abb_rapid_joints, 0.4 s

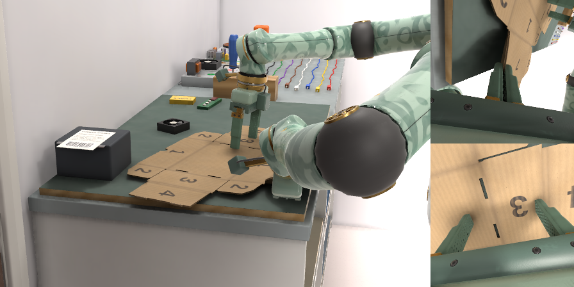R joints 88 25 -81 82 106 -103 -93, 593 -113 33, 8 5 -100, 3 -100 -5, 96. L joints 64 80 -81 138 96 -25 -117, 382 154 66, 26 -79 -56, 14 -54 83, 2. Torso joints 219. Base. Camera 27 1165 478, 43 -85 -31, -89 -45 1
T_ROB_R: MoveAbsJ [88.3,25.0,-80.6,82.0,106.0,-103.2,-93.4], vmax, fine, tool0;
T_ROB_R: g_MoveTo 96.2;
T_ROB_L: MoveAbsJ [64.4,80.2,-80.8,137.6,95.7,-25.4,-116.6], vmax, fine, tool0;
T_ROB_L: g_MoveTo 2.0;
Set_torso [218.7];
Set_base [0.0,0.0,0.0];

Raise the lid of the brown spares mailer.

T_ROB_R: MoveAbsJ [80.6,34.5,-70.6,83.4,109.4,-92.0,-109.7], vmax, fine, tool0;
T_ROB_R: g_MoveTo 62.3;
T_ROB_L: MoveAbsJ [72.6,77.5,-78.8,125.8,143.7,-41.1,-119.4], vmax, fine, tool0;
T_ROB_L: g_MoveTo 0.1;
Set_base [-0.1,-0.1,-0.1];
